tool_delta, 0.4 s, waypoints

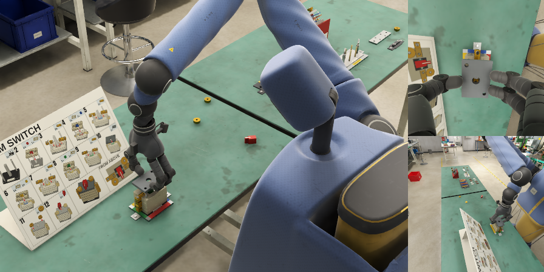R -159 1129 1241, 0 100 -1, 73 -1 -68, 46, tips 0 -35 160, 15 34 161, -15 34 161. Base. Camera 1236, 0 62 79, 100 0 0

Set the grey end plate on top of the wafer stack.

R502500506498501499485t500506497i500495498m500496498 B500500500
